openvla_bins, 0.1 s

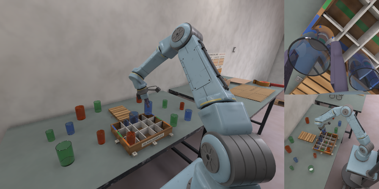R 37 66 790, 34 89 31, -4 35 -94, 51. Base. Camera 476, 1 -94 -35

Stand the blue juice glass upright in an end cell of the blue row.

129 133 130 128 128 128 147 128 128 128
